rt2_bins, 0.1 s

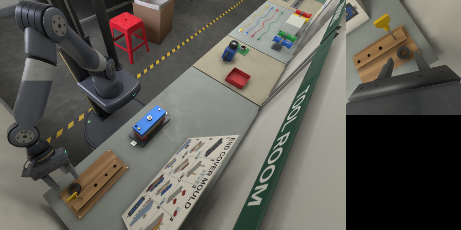R 387 -442 57, 56 -16 -81, -27 -96 0, 58. Base. Camera 711 -314 721, -26 46 -85, 78 62 9

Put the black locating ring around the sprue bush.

0 133 126 121 128 128 128 122 128 128 128
